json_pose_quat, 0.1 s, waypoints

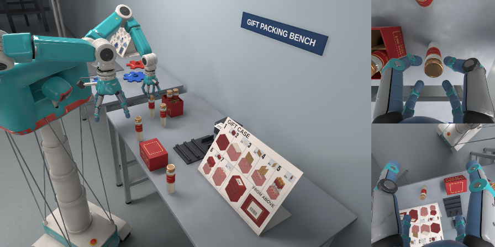R 468 -37 416, 0 0 -100, 0 100 0, 126, tips 0 -73 123, 72 0 123, 0 72 123, -72 0 123. L 234 529 164, 1 0 -100, 25 -97 0, 52, tips 0 32 124, 33 0 123, 0 -33 124, -32 0 124. Base. Camera 1082 -638 916, -38 74 -56, 88 48 4
{"right": {"position": [0.468, -0.037, 0.416], "rotation": [0.001, 0.000, -1.000, 0.000], "gripper": 0.126, "thumb": [0.000, -0.073, 0.123], "index": [0.072, 0.000, 0.123], "middle": [0.000, 0.072, 0.123], "ring": [-0.072, 0.000, 0.123]}, "left": {"position": [0.234, 0.529, 0.164], "rotation": [0.001, -0.992, -0.124, -0.003], "gripper": 0.052, "thumb": [0.000, 0.032, 0.124], "index": [0.033, 0.000, 0.123], "middle": [0.000, -0.033, 0.124], "ring": [-0.032, 0.000, 0.124]}, "base": [0.000, 0.000, 0.000]}

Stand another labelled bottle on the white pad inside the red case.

{"right": {"position": [0.468, -0.037, 0.417]}, "left": {"position": [0.235, 0.529, 0.149], "rotation": [0.001, -0.991, -0.130, -0.001], "index": [0.032, 0.000, 0.123], "middle": [0.000, -0.032, 0.124]}}
